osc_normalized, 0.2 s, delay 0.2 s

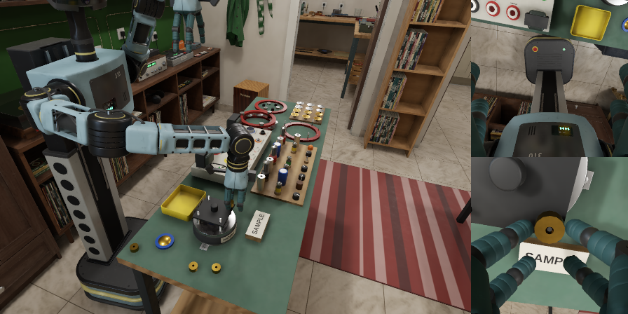R 602 -208 104, 0 0 -100, -3 100 0, 26, tips 19 -21 131, 19 21 132, -19 21 131, -19 -21 131. L 412 0 510, 0 0 -100, 0 -100 0, 112, tips 19 66 131, 19 -66 131, -19 -66 131, -19 66 131. Base. Camera 702 -811 680, -14 82 -56, 98 19 3

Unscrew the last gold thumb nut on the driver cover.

[-0.004, 0.000, 0.003, 0.004, 0.005, -0.042, 0.93, 0.000, 0.066, -0.031, 0.000, -0.103, -0.049, 0.000, -0.094, -0.044, 0.000, 0.092, -0.044, 0.000, 0.000, 0.000, 0.000, 0.000, 0.000, -1.00, 0.000, 0.000, 0.000, 0.000, 0.000, 0.000, 0.000, 0.000, 0.000, 0.000, 0.000, 0.000, 0.000, 0.000, 0.000]
